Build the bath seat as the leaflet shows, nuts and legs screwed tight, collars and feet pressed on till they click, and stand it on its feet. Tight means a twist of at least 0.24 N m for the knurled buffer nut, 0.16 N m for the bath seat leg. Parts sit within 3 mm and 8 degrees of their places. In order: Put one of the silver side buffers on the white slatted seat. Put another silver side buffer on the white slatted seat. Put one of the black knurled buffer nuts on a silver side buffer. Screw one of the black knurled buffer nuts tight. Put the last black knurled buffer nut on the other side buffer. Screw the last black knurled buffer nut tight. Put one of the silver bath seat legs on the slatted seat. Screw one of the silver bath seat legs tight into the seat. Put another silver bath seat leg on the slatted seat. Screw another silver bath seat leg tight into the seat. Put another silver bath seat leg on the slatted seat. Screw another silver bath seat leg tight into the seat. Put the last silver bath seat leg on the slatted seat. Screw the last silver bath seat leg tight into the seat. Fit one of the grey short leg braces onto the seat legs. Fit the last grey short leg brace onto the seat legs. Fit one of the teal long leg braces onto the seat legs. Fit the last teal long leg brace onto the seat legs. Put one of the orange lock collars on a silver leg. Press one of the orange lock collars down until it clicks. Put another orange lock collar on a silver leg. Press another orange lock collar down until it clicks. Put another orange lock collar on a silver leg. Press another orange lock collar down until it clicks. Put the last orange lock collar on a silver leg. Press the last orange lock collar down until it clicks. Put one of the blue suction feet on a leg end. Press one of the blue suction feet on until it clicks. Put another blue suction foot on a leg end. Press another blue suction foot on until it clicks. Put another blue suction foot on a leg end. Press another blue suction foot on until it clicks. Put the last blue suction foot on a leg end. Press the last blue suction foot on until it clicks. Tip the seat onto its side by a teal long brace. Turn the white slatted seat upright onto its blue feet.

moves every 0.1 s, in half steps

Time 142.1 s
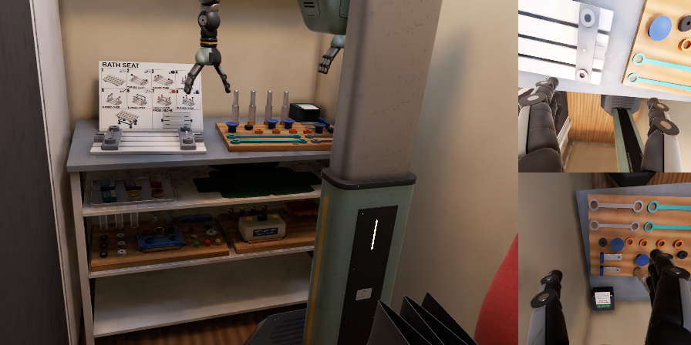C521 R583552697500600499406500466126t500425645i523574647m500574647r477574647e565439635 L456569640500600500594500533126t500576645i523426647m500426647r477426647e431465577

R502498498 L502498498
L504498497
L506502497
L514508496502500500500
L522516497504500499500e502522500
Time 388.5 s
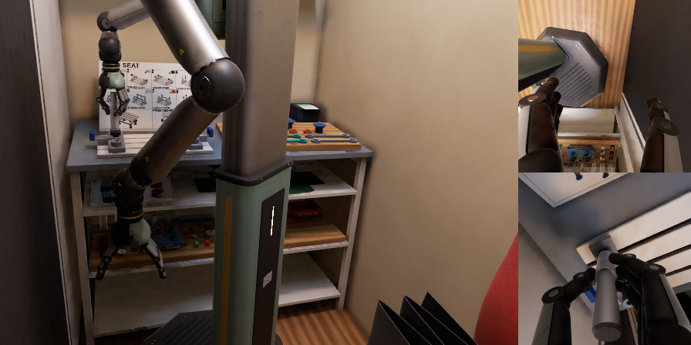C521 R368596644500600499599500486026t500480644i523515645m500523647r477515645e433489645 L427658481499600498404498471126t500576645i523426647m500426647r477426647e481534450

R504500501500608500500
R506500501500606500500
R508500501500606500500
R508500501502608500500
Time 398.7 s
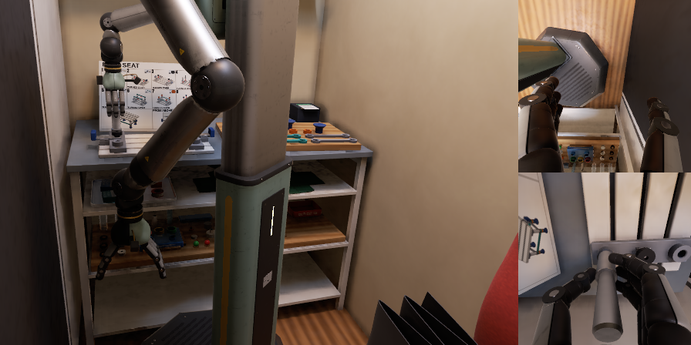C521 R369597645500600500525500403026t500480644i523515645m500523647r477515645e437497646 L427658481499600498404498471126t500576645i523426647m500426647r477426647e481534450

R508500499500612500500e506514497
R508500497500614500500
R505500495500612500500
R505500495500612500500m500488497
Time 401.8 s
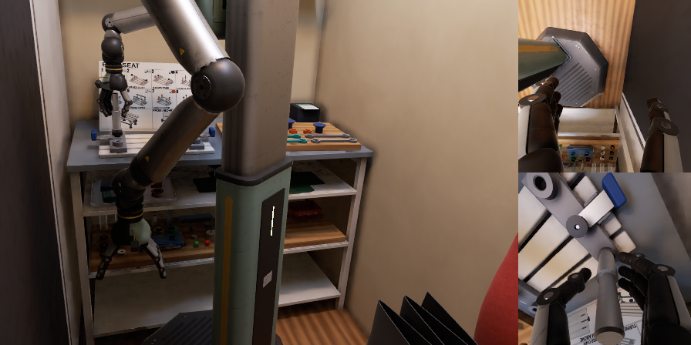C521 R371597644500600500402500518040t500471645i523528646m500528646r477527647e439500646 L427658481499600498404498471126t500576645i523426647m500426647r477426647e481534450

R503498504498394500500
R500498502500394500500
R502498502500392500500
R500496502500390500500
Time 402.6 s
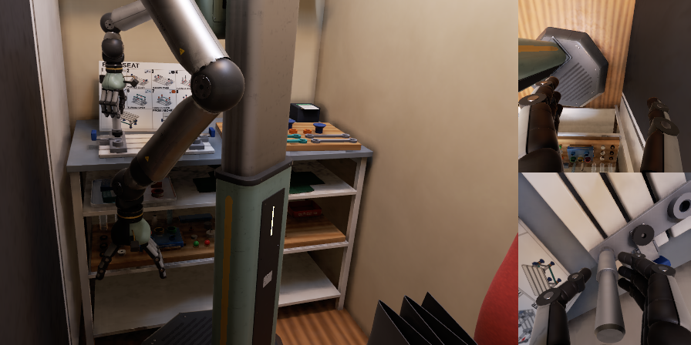C521 R370597646500600499489499401040t500471645i523528646m500528646r477527647e435490646 L427658481499600498404498471126t500576645i523426647m500426647r477426647e481534450

R496498501500392500500
R496498499500394500500
R495496497500392500500
R497498496500392500500
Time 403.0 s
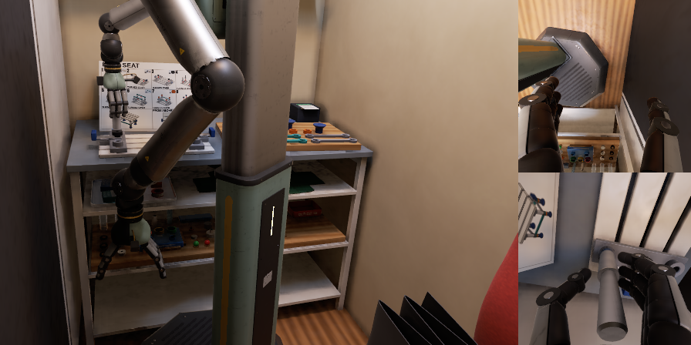C521 R369597645500600499565499424040t500471645i523528646m500528647r477527647e432485645 L427658481499600498404498471126t500576645i523426647m500426647r477426647e481534450

R497498496500392500500
R501498496502392500500e489486494
R501498496500418500500e500500498
R502498498500460500500
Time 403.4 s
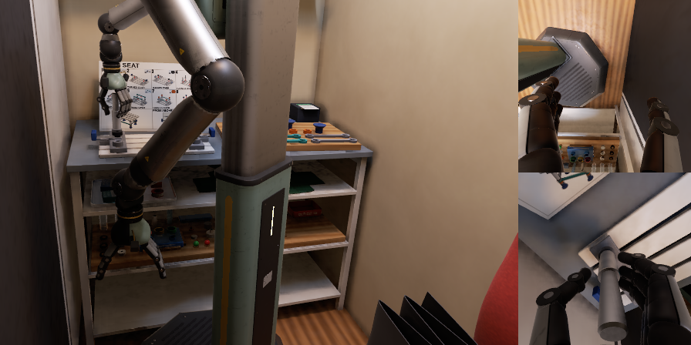C521 R369597645500600500598500482041t500471645i523528646m500529647r477527647e431482644 L427658481499600498404498471126t500576645i523426647m500426647r477426647e481534450

hold
hold
Rt500502500i500499500m500498500r500498500
Rt500505500i500495500m500495500r500495500
Rt500505500m500499500
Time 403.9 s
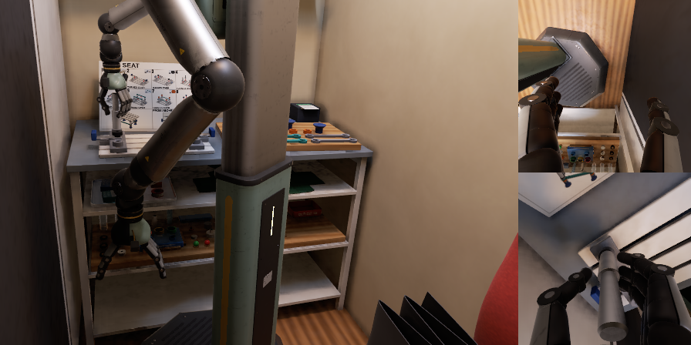C521 R369597645500600500599500484037t500473645i523526646m500528647r477525647e431482644 L427658481499600498404498471126t500576645i523426647m500426647r477426647e481534450

Rt500505500r500495500
R500498498t500505500i500496500m500501500r500495500
Rt500505500i500496500r500495500
Rt500505500i500496500r500495500
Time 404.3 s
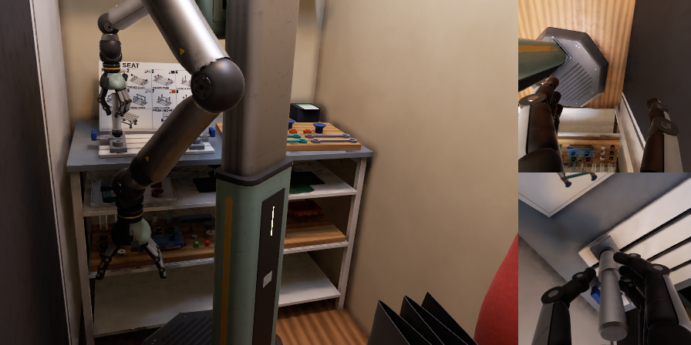C521 R369597645500600500599500483033t500478645i523521646m500529647r477519647e430482644 L427658481499600498404498471126t500576645i523426647m500426647r477426647e481534450

Rt500505500i500496500r500495500
Rt500505500i500496500r500495500
Rt500505500i500496500r500495500
Rt500505500i500496500r500495500
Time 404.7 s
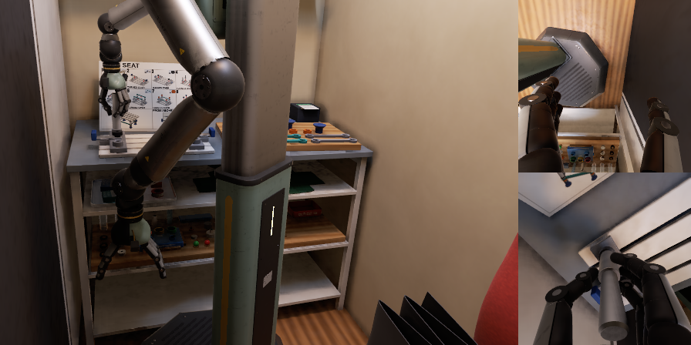C521 R368597645500600500599500483029t500483645i523517646m500529647r477514647e430482644 L427658481499600498404498471126t500576645i523426647m500426647r477426647e481534450

Rt500500499i500496500r500495500
Ri500496500r500495500
Rt500499499i500496500r500495500
Ri500496500r500495500
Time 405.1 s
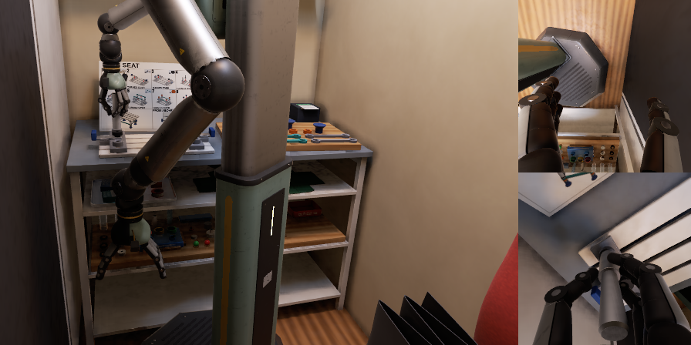C521 R368597645500600500599500484030t500482645i523512646m500530647r477509647e430482644 L427658481499600498404498471126t500576645i523426647m500426647r477426647e481534450

Ri500496500r500495500
Ri500495500
Ri500495500
Ri500495500
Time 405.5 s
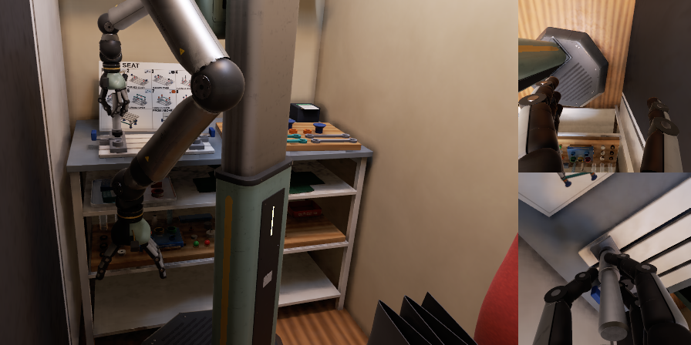C521 R369597645500600500599500483030t500482645i523508647m500529647r477505647e430482644 L427658481499600498404498471126t500576645i523426647m500426647r477426647e481534450

Rt500503499i500499499m500497499r500498499
Rt500510497i500496498m500493499r500495498
Rt500513495i500495497m500492498r500493497
R502498500500506500500t500514494i500494497m500491498r500493497
R504498499500540500500t500516493i500495497m500489497r500494497
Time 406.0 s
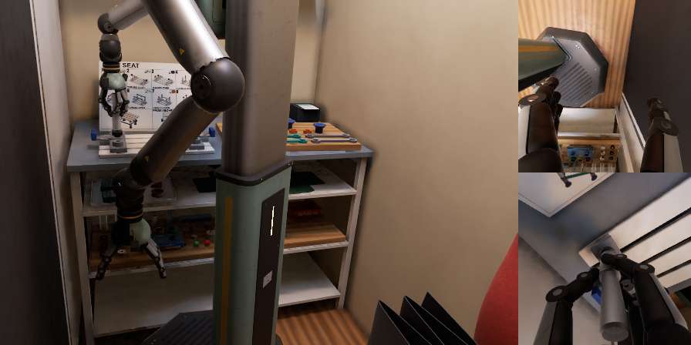C521 R368597645500600500598500482026t500485644i523503644m500529647r477499644e430483643 L427658481499600498404498471126t500576645i523426647m500426647r477426647e481534450

R504498501500574500500t500517491i500496498m500486496r500495497
R507498503500590502500t500519490m500484496r500495497
R507498503500594502500t500521489i500497499m500481495r500495497
R507496503500594500500t500521488
